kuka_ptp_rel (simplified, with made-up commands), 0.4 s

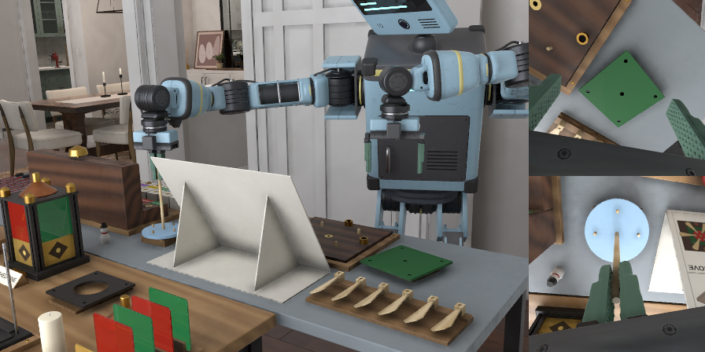R joints 105 68 -70 50 80 -97 -16, 480 -682 187, 0 0 -100, 7 100 0, 7. L joints 127 2 -99 80 -74 84 -104, 481 -59 222, 0 0 -100, 0 100 0, 110. Torso joints 438. Base. Camera 1906 20 551, -93 -27 -24, -26 96 -4

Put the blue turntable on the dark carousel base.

R: PTP_REL {A1 1.31, A2 -0.13, A3 0.36, A4 -0.10, A5 -0.72, A6 -1.47, A7 -0.07}
R: GRIP(0.4)
L: PTP_REL {A1 0.01, A2 0.06, A3 0.00, A4 0.10, A5 0.00, A6 -0.02, A7 0.03}
